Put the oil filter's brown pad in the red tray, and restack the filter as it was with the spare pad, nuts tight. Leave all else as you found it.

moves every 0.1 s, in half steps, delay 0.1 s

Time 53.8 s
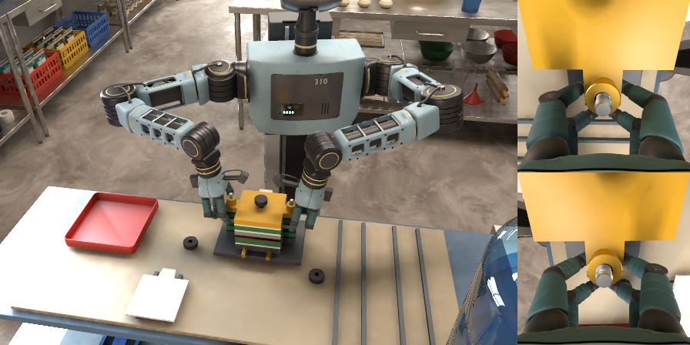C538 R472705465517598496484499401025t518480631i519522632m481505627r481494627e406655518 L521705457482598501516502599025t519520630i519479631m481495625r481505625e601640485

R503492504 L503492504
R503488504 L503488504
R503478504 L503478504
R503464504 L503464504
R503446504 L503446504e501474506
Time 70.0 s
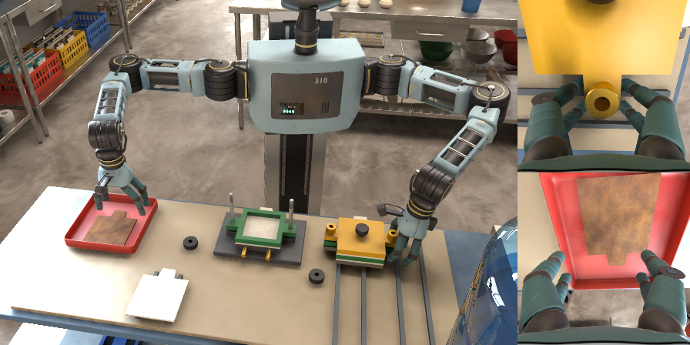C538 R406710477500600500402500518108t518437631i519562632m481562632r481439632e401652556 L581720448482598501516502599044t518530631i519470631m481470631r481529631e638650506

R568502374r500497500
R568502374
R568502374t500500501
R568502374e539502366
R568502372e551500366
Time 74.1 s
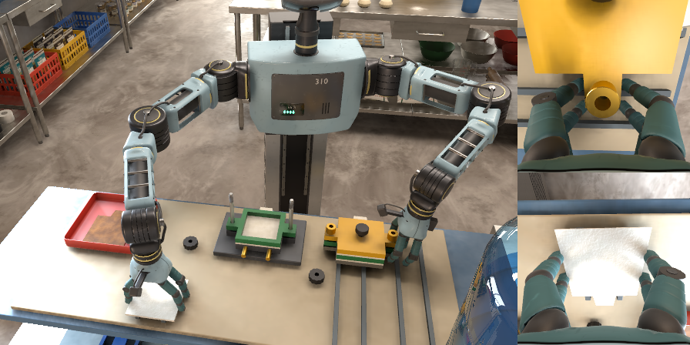C538 R438720413500600500401500516106t518439632i519561631m481562632r481439632e429657489 L581720447482598501516502599044t518530631i519470631m481470631r481529631e638650506

hold
R501494504
R505482505
R516460516
R534436528
R552414545
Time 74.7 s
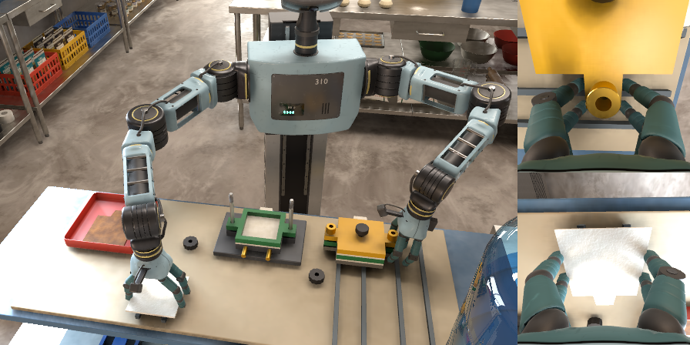C538 R439717414500600500401500516106t518439632i519561631m481562632r481439632e428656490 L581720447482598501516502599044t518530631i519470631m481470631r481529631e638650506

R568398557
R577392566
R582390570
R584392571
R586394573
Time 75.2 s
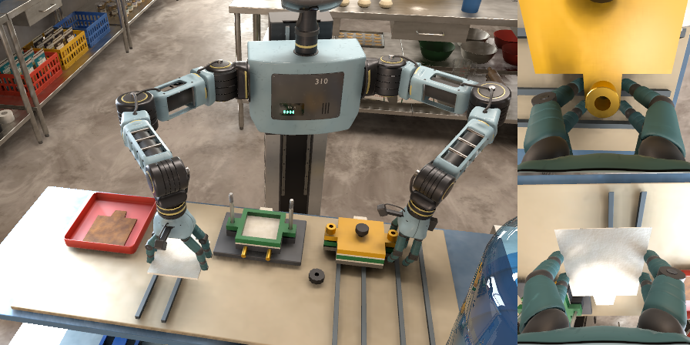C538 R453697426500600499401500516106t518439632i519561631m481562632r481439632e421649495 L581720448482598501516502599044t518530631i519470631m481470631r481529631e638650506

R589412575
R591432579e506470499
R595458580
R598478584
R600490585
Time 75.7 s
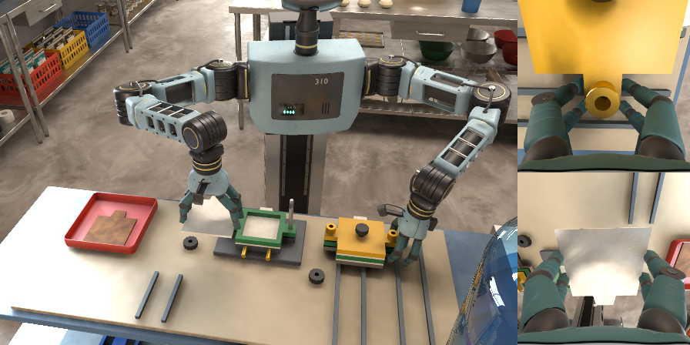C538 R471682440500600499401500516106t518439632i519561632m481562632r481439632e421643497 L581720448482598501516502599044t518530631i519470631m481470631r481529631e638650506

R600494585
R600494583
R593496578
R575496565
R555498547
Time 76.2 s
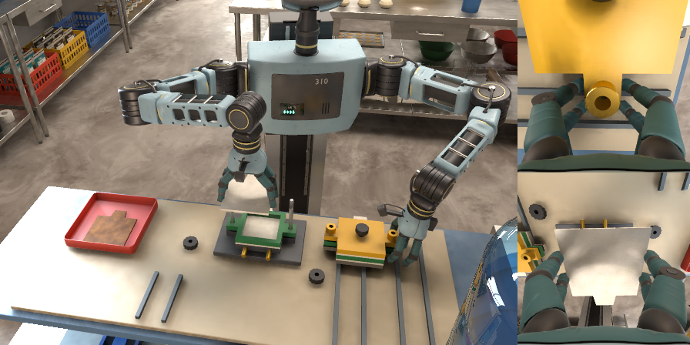C538 R491681457499600499401500516106t518439632i519561632m481562632r481439632e425641494 L581720447482598501516502599044t518530631i519470631m481470631r481529631e638650506

R532498528
hold
hold
hold
hold
R500508502
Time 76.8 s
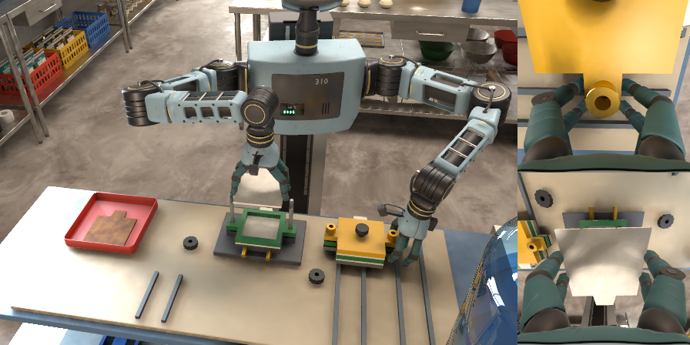C538 R497681461500600500401500516106t518439632i519561632m481562632r481439632e428641491 L581720447482598501516502599044t518530631i519470631m481470631r481529631e638650506

R500520502
R500544502
R500564502
R500582502
R500588502e498528498
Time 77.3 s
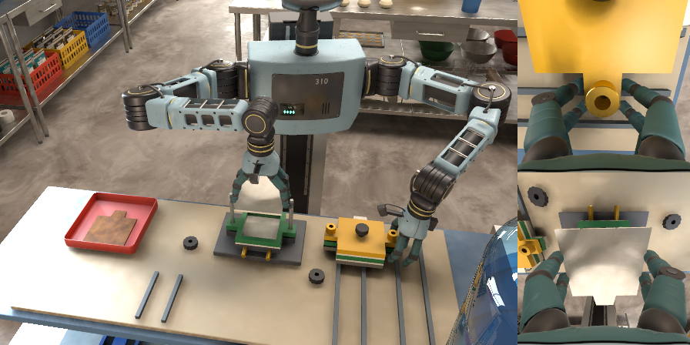C538 R497688461500600500401500516106t518439632i519561632m481562632r481439632e427643491 L581720447482598501516502599044t518530631i519470631m481470631r481529631e638650506

R500588502
R499582504
R499566504
R499548504
R500530502
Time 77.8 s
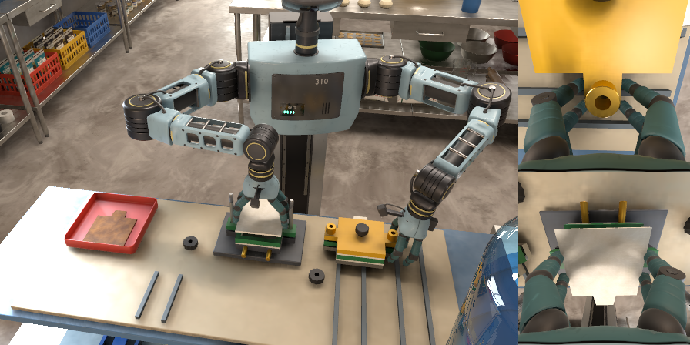C538 R497705461500600500401500516106t518439632i519561632m481562632r481439632e426649491 L581720447482598501516502599044t518530631i519470631m481470631r481529631e638650506

R500518502t500518504i500471504m500473504r500526504
Rt500506501i500491502m500491502r500509502
Rt500499500i500501500m500501500r500499500
Rt500498500i500502500m500501500r500498500
hold
hold
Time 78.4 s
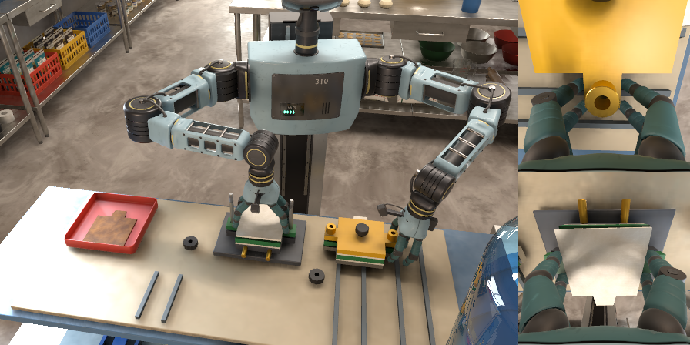C538 R497708461500600500401500516111t518436631i519564631m481564631r481437632e426651491 L581720448482598501516502599044t518530631i519470631m481470631r481529631e638650506

Rm500499501
hold
hold
R498492502
R498482502t500504500i500494500m500496499r500504499
R498454502t500511500i500488500m500490499r500510499
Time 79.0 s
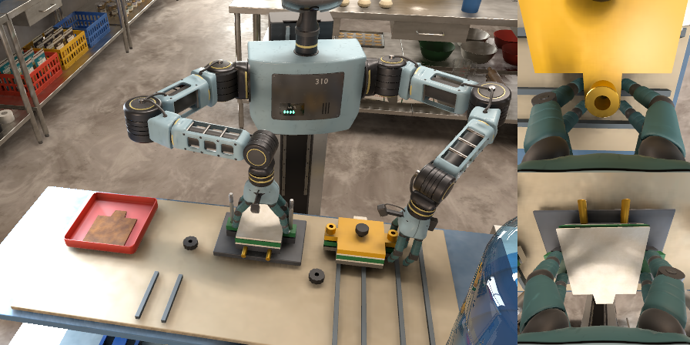C538 R497708461500600500401500516111t518436632i519564631m481564632r481436632e426651491 L581720448482598501516502599044t518530631i519470631m481470631r481529631e638650506

R500428502t500510499i500489500m500491499r500510499
R500402502t500510499i500489499m500490499r500511499
R502388502500496500500t500511500i500489500m500489500r500511500
R512390500500484500500t500512500i500489500m500489500r500512500
R528404498500466498500t500512500i500488500m500489500r500512500
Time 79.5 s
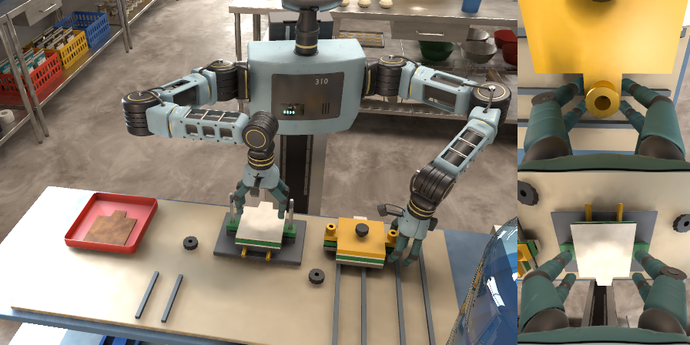C538 R497693461500600500401500516080t518451631i519548631m481550631r481451631e427646491 L581720448482598501516502599044t518530631i519470631m481470631r481529631e638650506

R554434493499436496500t500511500i500489500m500489500r500512500e547472474
R579462487497408494500t500511500i500489500m500489500r500512500e564484463
R597484485495384493500t500505500i500495500m500489500r500505500e573492460
R607496484493374491500t500504500i500495500m500495500r500505500
R603508486490374489500t500501500i500499500m500499500r500501500
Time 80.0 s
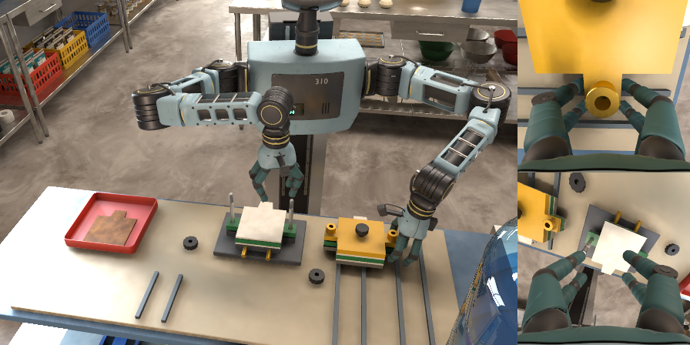C538 R508680459503600499405503470048t518468631i519533631m481534631r481467631e436640486 L581720447482598501516502599044t518530631i519470631m481470631r481529631e638650506

R597522489490382489500t500512497i500483496m500485496r500517496
R578548492488400487500t500501500i500498500m500498500r500502500
R562572494488416487500i500501500
R544590494488432487500r500495501
R534596495488442487500m500502500
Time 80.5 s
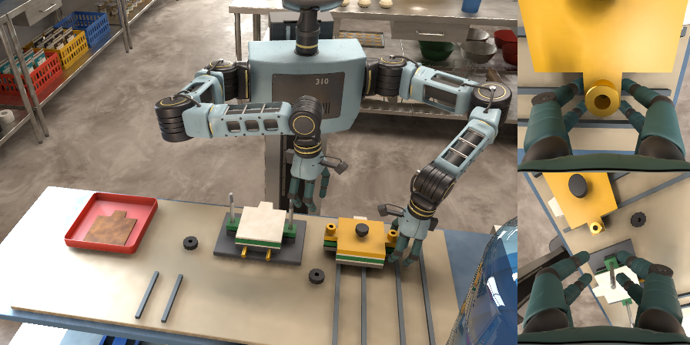C538 R527686456511599499454504411038t518472631i519527631m481527631r481473631e449644480 L581720447482598501516502599044t518530631i519470631m481470631r481529631e638650506

R524582497490456489500
R516562500493470491500
R510534501495482495500
hold
hold
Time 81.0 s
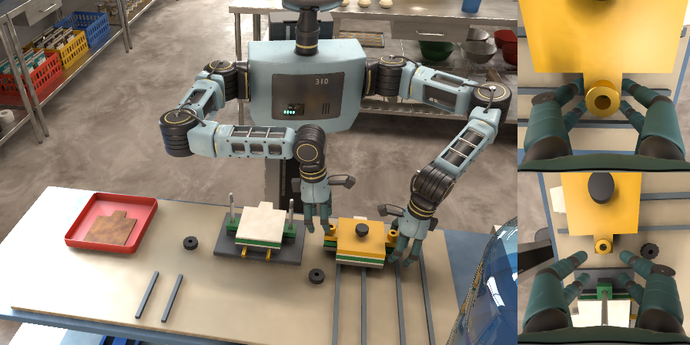C538 R533701455518598497483500401042t518470631i519529631m481529631r481471631e450653479 L581720447482598501516502599044t518530631i519470631m481470631r481529631e638650506

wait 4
R496500501
hold
hold
R496498503
hold
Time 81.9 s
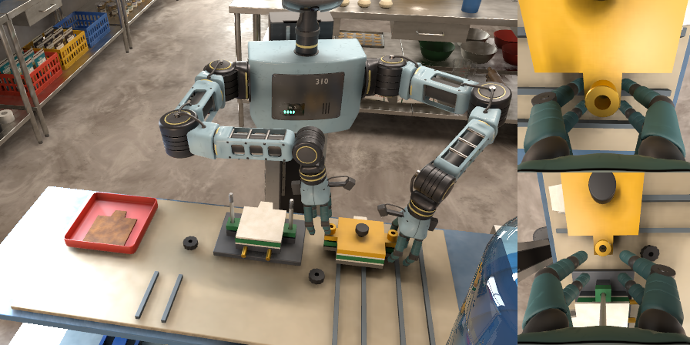C538 R533702455518598497484500401042t518470631i519529631m481529631r481471631e450653479 L581720447482598501516502599044t518530631i519470631m481470631r481529631e638650506

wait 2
R500506502
R502518502 L500498500
R502536502
R502554500500498500500 L500498500502502500500
R500566500 L500498502
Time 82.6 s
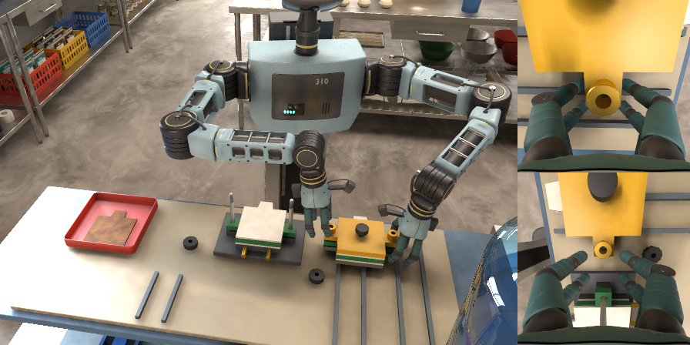C538 R533705455518598497484500401042t518470631i519529631m481529631r481471631e450654479 L581720447482598501516502599044t518530631i519470631m481470631r481529631e638650506

R500570502500500500500 L500498502
R498560502500504500500 L500498502500502500500
R499548504500506500500
R499532504500506498500 L500498500500502500500
R499520504t500506500i500494500m500494500r500506500 L500498500t500494500i500506500m500506500r500495500
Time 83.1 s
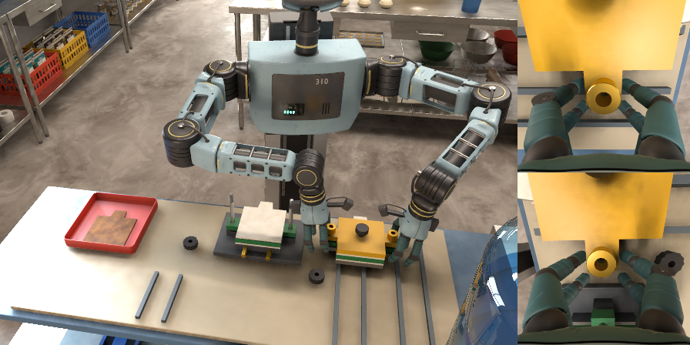C538 R533718455517598497483500401042t518470631i519529631m481529631r481471631e450660479 L582719447482598502518501598044t518530631i519470631m481470631r481529631e638650506

R498510502t500512500i500488500m500488500r500512500 Lt500488500i500512500m500512500r500488500
R498504500500498500500t500512500i500488500m500488500r500512500 L500498502500498500500t500488500i500512500m500512500
R498500500500494500500t500503499i500496499m500496499r500504499 L501498504502494500500t500498500i500503500m500502500r500498500
Rt500513494i500481492m500484493r500516493 Lt500493497i500512495m500510496r500490496
R498500500500496500500t500523488i500465481m500470483r500530483 L498500502502494498500t500482492i500529486m500525488r500475488
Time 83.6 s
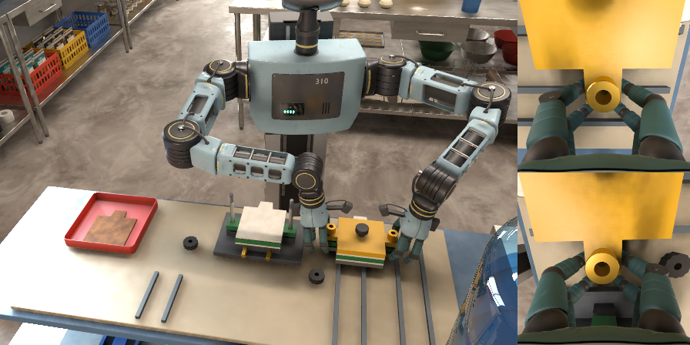C538 R533719455518598497484500401028t518478631i519522631m481518630r481482630e450661480 L582719447482598503517500599029t518522631i519477632m481480631r481520631e638650506

Rt500529485i500459475m500465478r500534478 Lt500472485i500541474m500537476r500463476
R498498502498498500500t500528486m500477485r500522485 Li500540476m500528481r500472482
Rt500530486i500458474m500477485r500523485 Lt500470485i500543473m500524483r500476484
Lm500524484
hold
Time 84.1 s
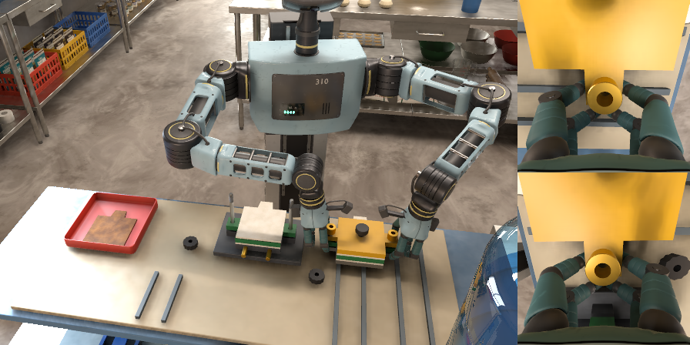C538 R533720455518598497485500401025t518480630i519521630m481505625r481495625e450661480 L582720447482598503515500599025t518520630i519479630m481495625r481505625e638650506

R498496502 L498496502
R498492502 L498492502498500500500
R498482502 L500482502
R499466504498500500500 L500466502
R499442504 L499442504498500500500
R499418506 L499418506
R497394504498500498500 L499392506
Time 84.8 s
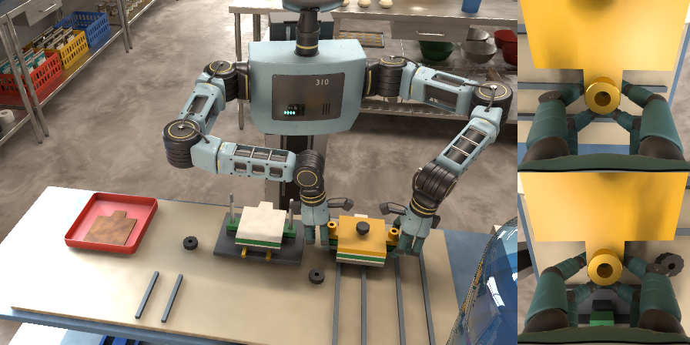C538 R533716454517598497485499401025t518480630i519521631m481505625r481495625e450659479 L582716447482598502515501599025t518520630i519479631m481495625r481505625e638649506

R497380504 L499378504498500502500
R496374503 L498374502e494458501
R494376503 L496376503e490456497
R485388506 L484386504e485460492
R467404508 L467402508e478464485
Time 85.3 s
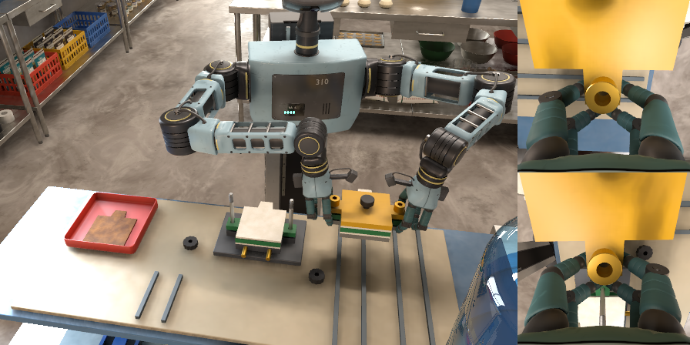C538 R533694455518598496485499401025t518480630i519521631m481505625r481495625e451650479 L582694447482598501515502599025t518520630i519479631m481495625r481505625e639642508

R439428514 L439426512e469466476
R412452518 L411450516
R388472521t500528486i500457473m500476484 L390472519500502500500
R374486523500500500500e398504550 L376484523
R368492526e395506560 L370492523
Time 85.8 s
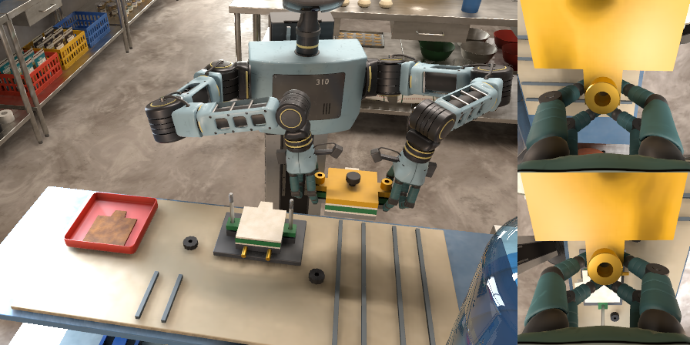C538 R521680457518598496485498401025t518480630i519521631m481505625r481495625e441645483 L570681449482598501515502599025t518520630i519479631m481495625r481505625e633635504

R369494528e396506570 L370494525
R370496527 L370494525
R372496527 L372496525
R378498524500502500500 L378498522
R386500523 L388500521
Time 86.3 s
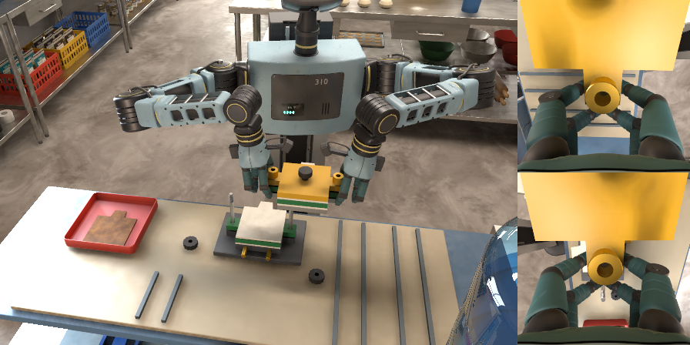C538 R495680461518598495485498401025t519480630i519521631m481505625r481495625e419647497 L544680453483599501516502599025t518520630i519479631m481495625r481505625e618632494

R402502521 L404502519e426494474
R420504519 L422506517e437496480
R443504514 L443506514t501471486e452498486
R463502509 L465504509e468502490
R479500507 L480500505e481502494
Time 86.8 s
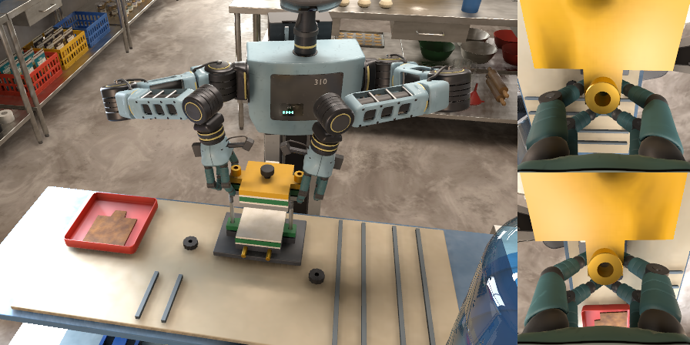C538 R475682465518598495484498401025t519480630i519521631m481505625r481495625e408650513 L524682457483599501516502599025t518520630i519479631m481495625r481505625e603630489

L492498503e489502495
L499496504500500502500e496502499
L503494504e498502498
Le500502500
Rt500528487i500457472r500524484
hold
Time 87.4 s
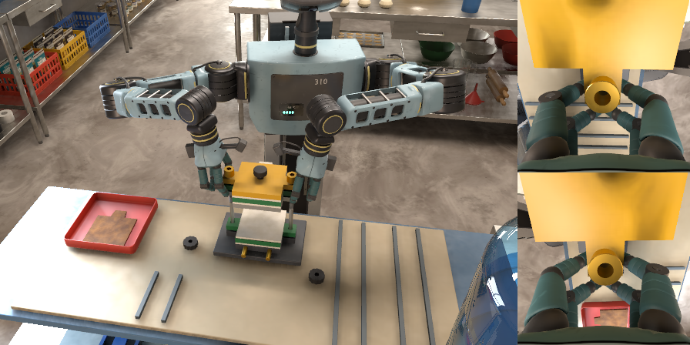C538 R472683465518598495484498401025t518480630i519521631m481505625r481495625e407650516 L521683457482598501516501599025t519520630i519479631m481495625r481505625e601631488

R503496504498498500500 L504498503
R504498503 L504500503498498502500
R504504503 L504504503
R503506504 L504506503
R503508504 L503508504
R501508504 L503510504
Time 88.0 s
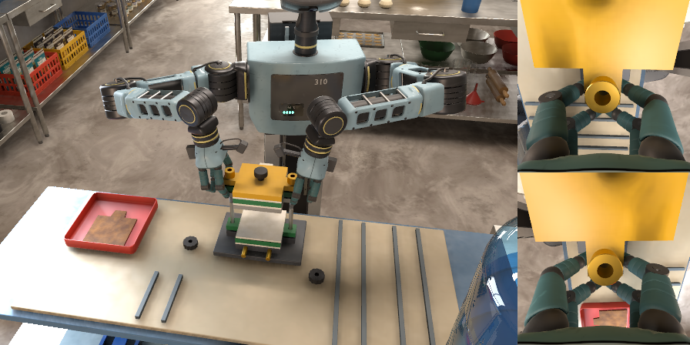C538 R472684465517598495484498401025t519480630i519521631m481505626r481495625e407650516 L521684457482598501516502599025t519520630i519479631m481495625r481505625e602631488

R501508504 L503510504
R503508504 L503510504
R503508504 L504508503
R503508504 L504508503
R503508504 L503508504
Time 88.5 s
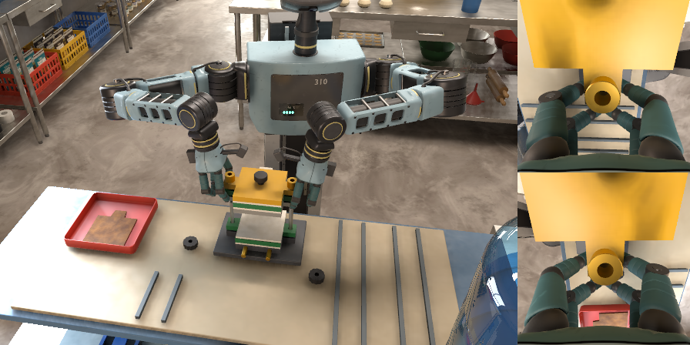C538 R472687465518598495484498401025t519480630i519521631m481505626r481495625e406651516 L521687457482598501516502599025t519520630i519479631m481495625r481505625e602633487

R501508504 L503510504
R501508504 L503508504
R501510504 L503508504
R503510504 L503508504t499471487i501543472
R503510504 L504510503
